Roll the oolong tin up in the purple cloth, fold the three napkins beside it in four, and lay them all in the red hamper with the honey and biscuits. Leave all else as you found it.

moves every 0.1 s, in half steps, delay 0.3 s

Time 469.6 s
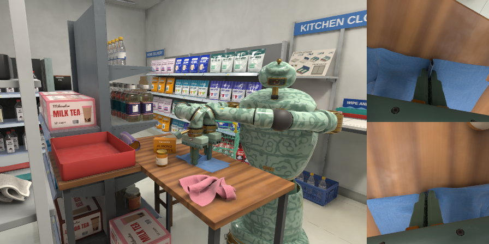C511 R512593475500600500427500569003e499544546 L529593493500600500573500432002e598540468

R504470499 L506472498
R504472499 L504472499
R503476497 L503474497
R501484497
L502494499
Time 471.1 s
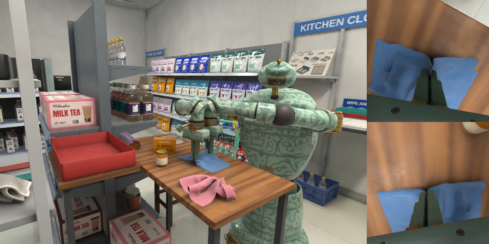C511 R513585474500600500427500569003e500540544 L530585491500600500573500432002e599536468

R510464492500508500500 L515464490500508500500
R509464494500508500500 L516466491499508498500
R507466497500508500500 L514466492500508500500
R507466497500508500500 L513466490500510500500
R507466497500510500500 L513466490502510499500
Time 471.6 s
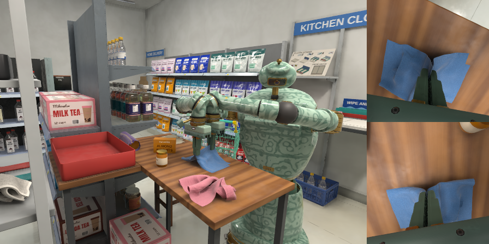C511 R515579472500600500431500572003e501537543 L532579489499600500569500428002e600533465

R508466499500514500500 L514466492501512497500
R508466499500514500500 L516466491499514498500
R506466500500514500500 L516466491500514500500
R507466502500514500500 L515466494500514500500
R507466502501514502500 L515466494500514500500
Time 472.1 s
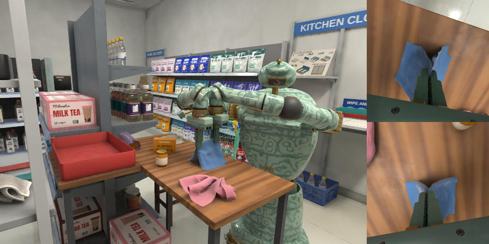C511 R517571472500600500438500579003e503532541 L536570487500600500562500421002e603528463

R506466504501514502500 L517466493500514500500
R505468502498512501500 L515468494500512500500
R503480501498508501500 L509480496499508498500
R501492502 L504492500
hold
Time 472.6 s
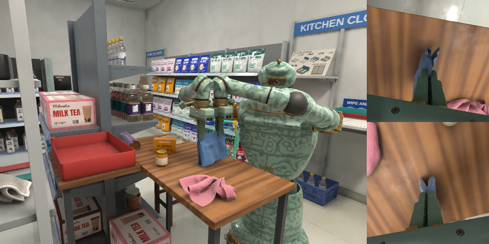C511 R519561472500600500450500586003e505525540 L540561484499600500550500414002e607522460

hold
hold
hold
hold
hold
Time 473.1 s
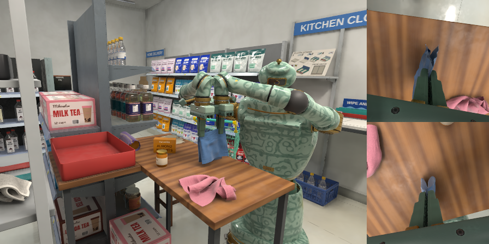C511 R519560472500600500451500587003e505525540 L540560484500600500549500413002e607522460

hold
hold
hold
hold
hold
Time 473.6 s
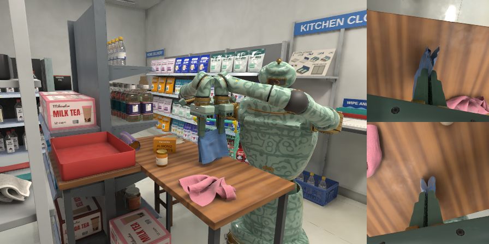C511 R519560472500600500451500587003e505525540 L540560484500600500549500413002e607522460

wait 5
R499500509500512500500 L504498500500512500500
R498500518500522500500 L509498501501522502500
R498498522499526498500 L512498502501526502500
R501498523501528497500 L512498504498526501500
R501498525502528499500 L511498506498528501500
R502500527500526500500 L511498506500528500500
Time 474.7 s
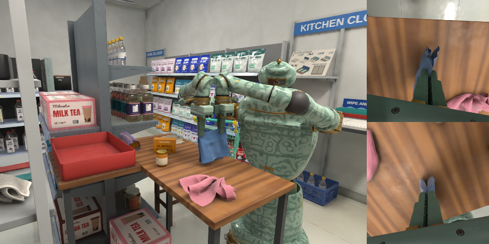C511 R519560475501600500463500593003e504526543 L541560484499600500537501407002e608523458

R505500528500526500500 L513498506500526500500
R506500530501528497500 L512500508501526502500
R504500531501528497500 L512498508501526502500e500520489
R504500533500528500500 L512498508498528501500e503518490
R505500535498530501500 L510500509498530501500
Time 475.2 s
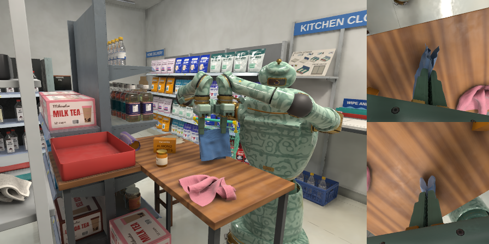C511 R520559481502600500485500599003e501527547 L544560485498600500515500401002e609524456

R508500536496532501500 L511498511497532503500
R509500539496532501500 L511500511497532503500
R511502543498532501500 L511500513497532503500
R511502545498534501500 L510500515497532503500
R514502546496534501500 L509500516497532503500e503502497
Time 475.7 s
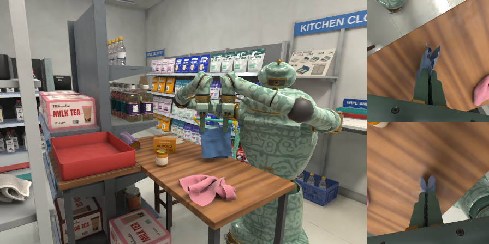C511 R522559491503600497515503599003e498532555 L546560487494600500485499401002e609529453

R517500547496532501500e491522532 L509500516497534503500e503502497
R517502547498532501500 L509500518497534503500
R516504545498534501500 L509502518497532503500
R518502545498534501500 L509502518497532503500
R521502548496530501500 L513500521497528503500e505498496
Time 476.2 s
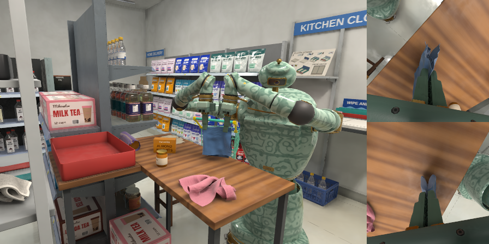C511 R526559501502600493541506591003e496535562 L548560491490599500458495409002e609531452

R526504548497526503500e497500531 L515500522496526506500
R529504551498524505500e498494529 L516502524496524506500
R531504550498522505500 L517502526497522503500
R528506549498524505500 L515504526497524503500
R525506546500524504500 L512504525496524506500
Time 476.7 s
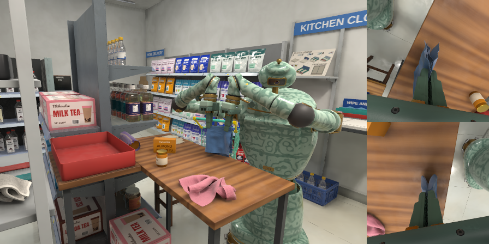C511 R533560514497599488566511575003e494538571 L551561498484599501434490425002e609534452

R517508536500524504500e500492517 L507504519496522506500
R509508529499522503500 L503506514497522503500
R500510522501514502500 L497508510498514501500
R492514512 L493512503
R487518505504502499500 L490516496499500498500e500502500
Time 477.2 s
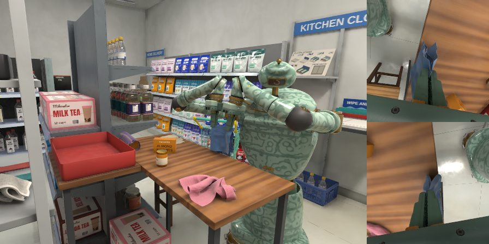C511 R538561523491599486578515560002e494538573 L553562504480598503422485439002e608537452

R485520500 L486518493e501502497
R481520495504500499500 L481518486501498497500
R474520489504500499500 L477518481
R469522482504500499500 L471520475501500497500
R464524480 L467522470501500497500
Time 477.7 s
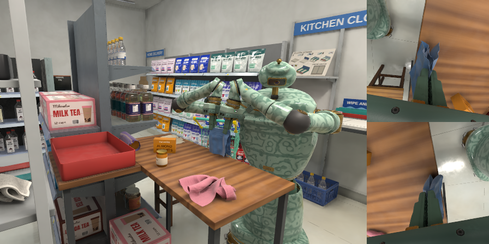C511 R536566523492599487581514557002e494541577 L550566504481598504419486443002e607540453

R461526479502500499500 L464524469501498497500
R463526478504500499500 L464524469499498498500
R463528478504500499500 L467526470499500498500
R466532479 L469530471499500498500
R467534481502500499500 L470532473499498498500e494516511
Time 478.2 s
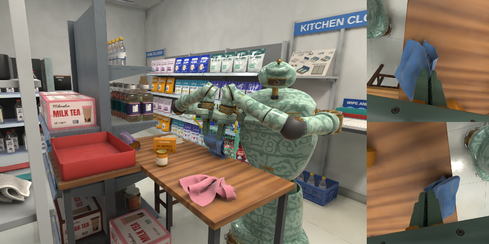C511 R527572517495599489581511557002e494544580 L541572498483598506419490443002e605546455

R469536482504500499500 L468532474499498498500e494512511
R470534484 L471532475501498497500
R472532483502500499500 L473530476
R473526485501500497500 L476526477499500498500
R475524486504500499500 L479522478499500498500
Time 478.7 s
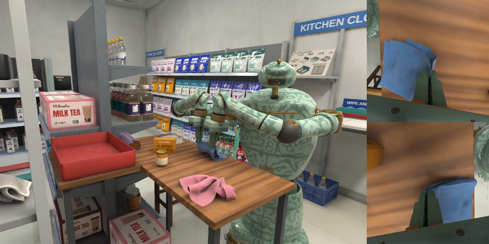C511 R518581511497600491581508558002e494549579 L532581491486599508418493443002e602552460

R478522487504500499500 L479520480499498498500
R478522489 L481520480501498497500
R481520490502500499500 L483516483
R482516492502500499500 L485514484499500498500
R490510497 L491508488
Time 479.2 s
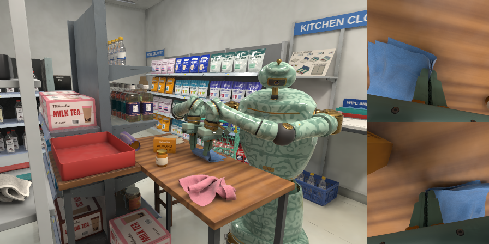C511 R511587506499600493581505558002e494552578 L525588487488599510418496443002e599554465

R496504501
hold
hold
R499504503 L502504495
R499508503502500499510 L502506495500498500510
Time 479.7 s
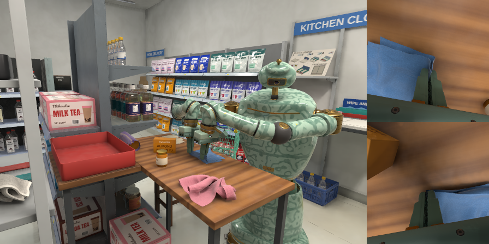C511 R509590505500600493581504558002e494553577 L523590485489599510418497443002e598554467

R499506503502500499506 L502504495498498501506
hold
R501498502501500502506 L500500500499500498506
hold
L500500500500500500500
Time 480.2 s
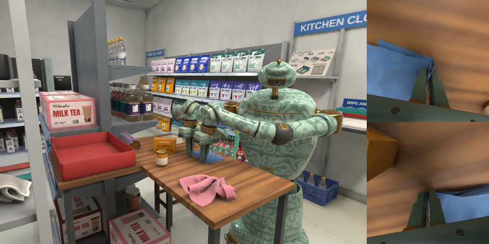C511 R508591505501600494582503558007e494553577 L523591484488599509418496442007e598555466

L501498502
hold
hold
hold
hold
hold
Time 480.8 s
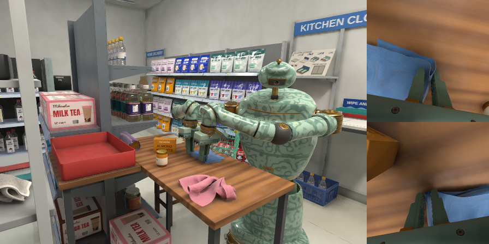C511 R508591505500600494581504558013e494553577 L523591484489599509418496442013e598555467

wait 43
R500494500 L503492501
R502486499 L503486501
R503476501 L502476499
R503470501500500500503 L503470501500500500503
R503464501 L503464501
R503462501500500500503 L503462501500500500503
R504462499 L506462498e506468493
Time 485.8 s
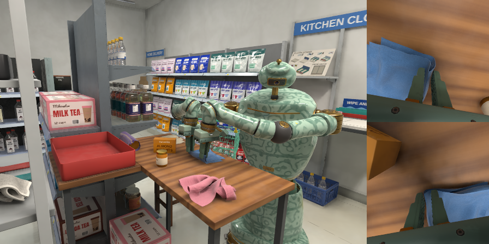C511 R509587505500600494581504558014e494552576 L523587484489599509418496442013e598553467

R507462495499500503503 L510462492499500503503e512464480
R510460494 L517460483
R512458491497500503504 L523456478499500503504
R513456490 L528454472497500503500
R515456490499500503500 L528456472
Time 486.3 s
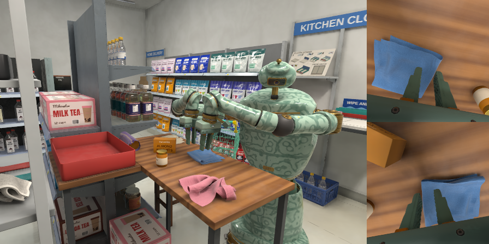C511 R510576504499600493581505558022e494546574 L525576482488599509418495442022e600544464

R512470491 L519472482
L507490495
L501498502
hold
hold
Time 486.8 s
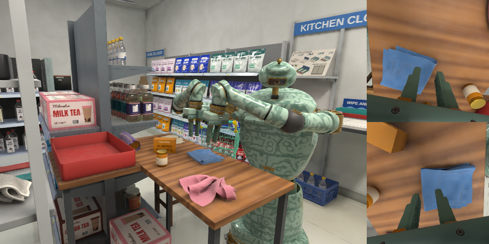C511 R513568502497600492581507558026e494541570 L530568477486599507418493443026e604540458

hold
R514492481501488502500 L522484470497490499500
R530484462502474506500 L545470439495482498500
R538482450505468507500 L556462424495478498500
R537484451504470505503 L554466429494478496503
R535484454502470506500 L551470433493478494500
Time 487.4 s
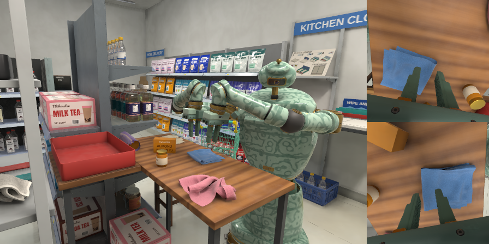C511 R513568500497600492579507560026e494540568 L531567475487599506420493440026e605539456

R535486454502470506504 L553472432494478496504
R537488451504468505500 L553478432494478496500
R535488452504468505500 L550486435494478496500
R535490454501468504500 L548490438495478498500
R537490453500468504500 L549492440498476501500e549498467
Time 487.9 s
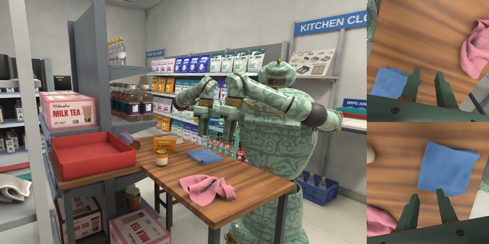C511 R524563486494600495556508582030e499532548 L547558453489599497435491425027e620530442

R540492454500468504500 L548494442501474504500e548504468
R540492454500468504500 L549496444501474504500e546504471
R541492456500468504500 L548494447501474504500
R541492458500468506500 L548496448501476504500
R543494457500468506500 L548496448501476504500
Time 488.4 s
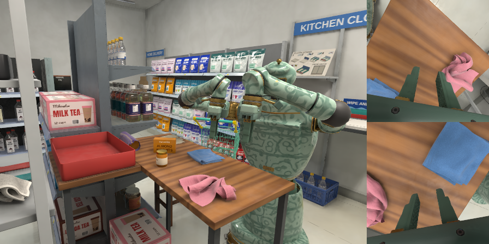C511 R533561474492600495531507595030e505529538 L558556438490599493451489413030e631529435

R542496460500470504500 L544498454501476502500
R525498475499482503500 L528498474500484500500
R508498493 L510498492
L501498502500500500500
L499498503
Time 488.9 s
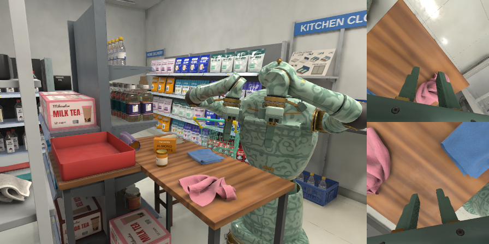C511 R544560462489599493502507600030e514525526 L570556424488599492473489404030e644529429

hold
B501500499
B503501498
B505501496
B506501494
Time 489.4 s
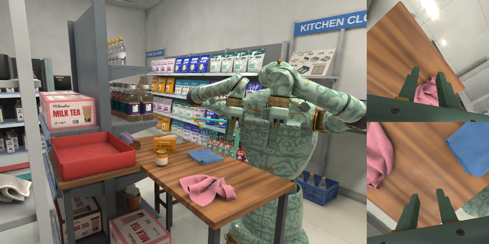C511 R545560461488599492499508600030e515524525 L572556423489599492475490404030e645529428

B508502492
B510503491
B512503490
B513503488
B514503487
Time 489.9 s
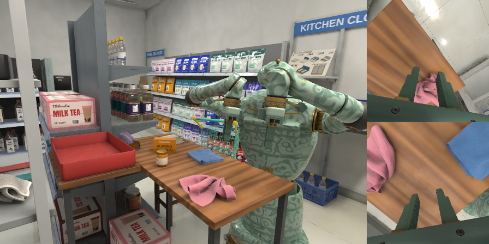C511 R542560460488599492501508600030e513524525 L568555422488599492474489404030e641529426

B515503486
B515503486
B515503486
B516504485
B516504485
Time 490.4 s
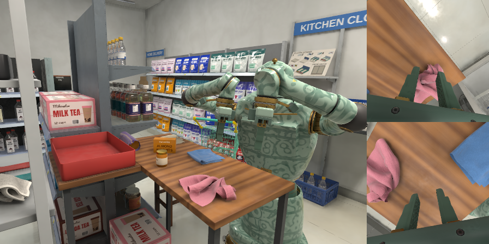C511 R534560458488599493505508600030e508524524 L558555418488599493469489405030e632529419

B516504486
B516503486
B515503487
B513503488
B512503489
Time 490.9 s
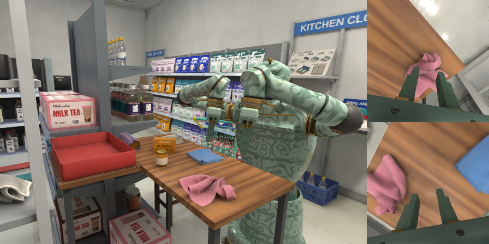C511 R524560456488599494511508599030e503524523 L547556415488599493464489407030e620529412

L503498501 B511502490
B509502492
B507502493
B505501495
B504501497
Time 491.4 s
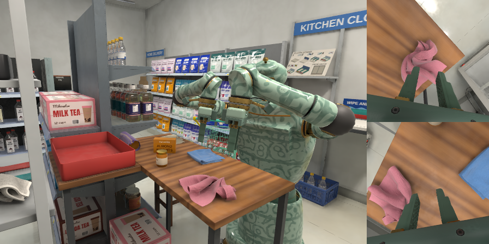C511 R516560455487599494515508599030e498524523 L537556413487599494460489409030e610529407

hold
hold
hold
hold
hold
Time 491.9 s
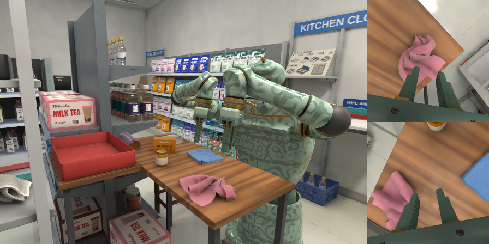C511 R513560454487599495517508598030e496524523 L533556412487599494459490410030e607529405

R496502495500492500500 L503502492499512498500
R491506488502482499500 L505506485499522496500
R488510485502478499500 L504508483499526496500
R488510485502480499500 L502510484499526496500
R488508485502480499500 L502508484498526494500
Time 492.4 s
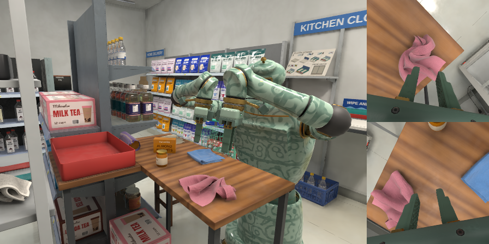C511 R513560454488599494513507599030e496525523 L534556411488599495453490412030e607530405

R488508485502478499500 L500508485498528494500
R488510485502478499500 L501508487499528496500
R488510485501480502500 L499508487497526497500e498504501
R488510485501480502500 L499508487496526495500e494500502
R486510486502480499500 L498508490498526494500e491506504
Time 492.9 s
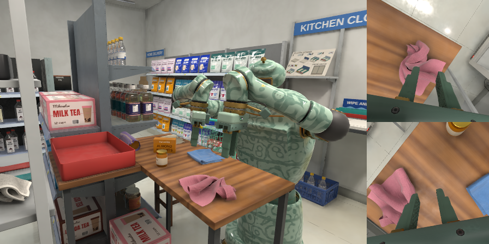C511 R510563450490599494495505600030e497525521 L534558407491599496434491425030e606533405

R486512486502480499500 L496510491499526496500e493506503
R488510485502478499500 L494508491499528496500e493500505
R490510487502480499500 L494508496499530496500e491504506
R486514486502484499500 L492510497500530496500
R485514484500484500500 L491510495500532496500
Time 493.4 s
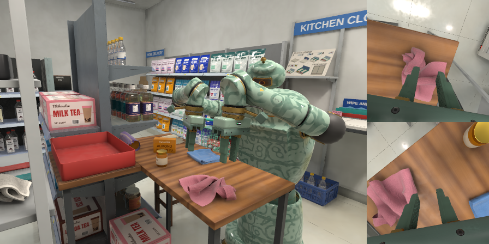C511 R506566446491599494476503597030e498527519 L533561404494600496418493444030e604534405

R487512484500484500500 L491510495501532497500
R488512485502484499500 L491510495501532497500e488504507
R485514484503482501500 L491510495501532497500
R485514484503482501500 L490508497501532497500
R487512484502484499500 L488510498500532496500
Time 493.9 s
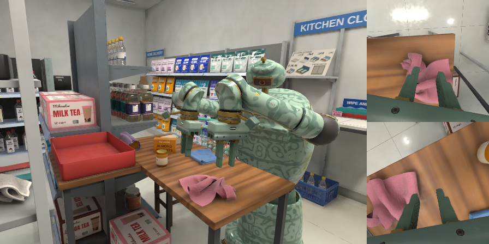C511 R502570441493600494459502591030e500529515 L531565402497600498404496473030e600536408

R485514484502484499500 L488510496500532496500e482500514
R486514486500486500500 L488510498499530498500e487498510
R493508492500490500500 L493504498500518500500e491502506
R499500498 L499500503500506500500
hold
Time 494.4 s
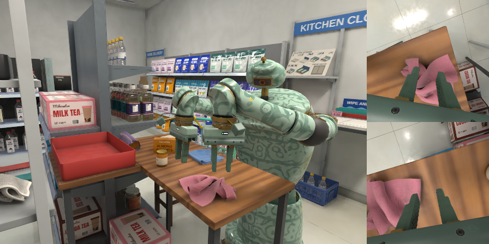C511 R497575437494600496445500583030e503531511 L527568401500600500400500503030e595537411

hold
hold
hold
R502496516500510500500 L490512502
R502494532499520498500 L481524506
R501494540499524498500 L478530509500502500500
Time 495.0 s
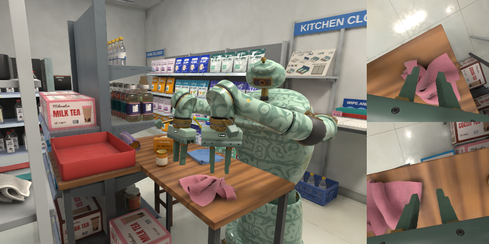C511 R497575436495600496442500581030e503531510 L527568401500600500400500508030e595538411

R502494542499524498500 L479528506
R504494543499524498500 L483528505
R507494545501522497500 L483526507
R507494545501522497500 L485524506498502501500
R505494545501524497500 L487524505
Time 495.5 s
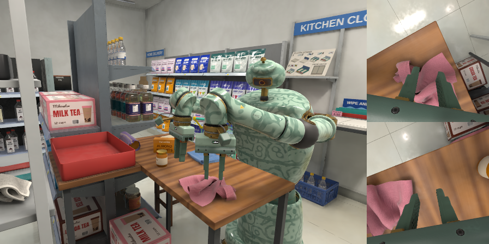C511 R497574444495600496456501590030e498531517 L522574402500600500400500509030e591541414

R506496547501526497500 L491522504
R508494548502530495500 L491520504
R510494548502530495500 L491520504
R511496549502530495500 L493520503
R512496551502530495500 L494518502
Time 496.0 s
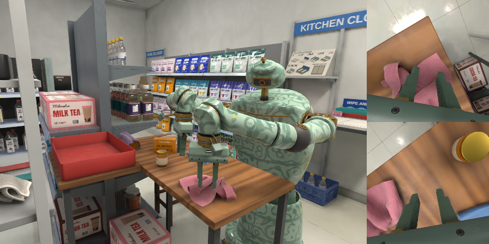C511 R498573455496600497477502597030e491531528 L518582403500600500400500510030e587545416

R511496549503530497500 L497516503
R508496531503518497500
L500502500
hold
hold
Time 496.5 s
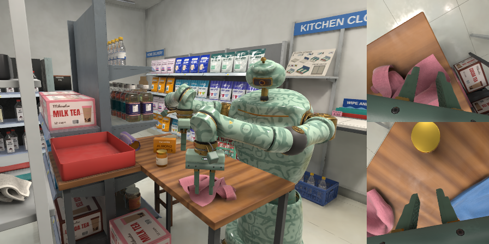C511 R501572468499600499506501600030e487533538 L516587404500600500401500510030e586548418

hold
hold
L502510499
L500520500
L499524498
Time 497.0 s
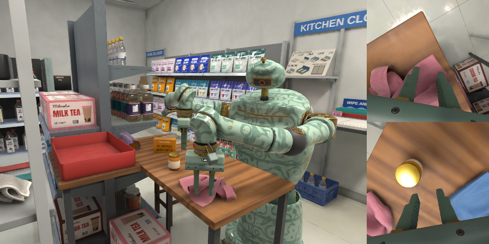C511 R501572470500600500508500600030e487533539 L516588404500600500400500510030e586548418

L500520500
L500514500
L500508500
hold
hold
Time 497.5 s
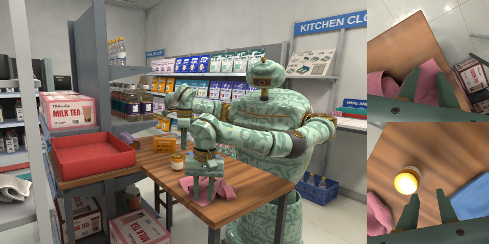C511 R501572470500600500508500600030e487533539 L516593403500600500400500510030e586552418

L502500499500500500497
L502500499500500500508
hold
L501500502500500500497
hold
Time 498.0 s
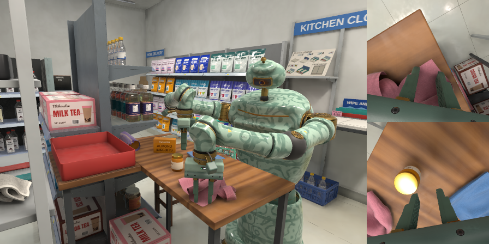C511 R501572470500600500508500600030e487533539 L516593403500600500401500510027e586552418

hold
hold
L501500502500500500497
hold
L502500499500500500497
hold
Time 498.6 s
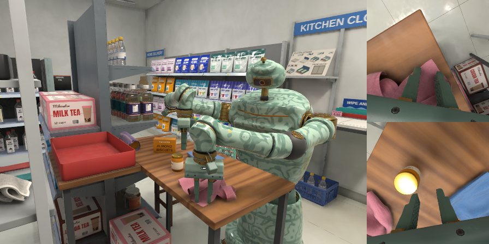C511 R501572470500600500508500600030e487533539 L516593403500600500401500510022e586552418

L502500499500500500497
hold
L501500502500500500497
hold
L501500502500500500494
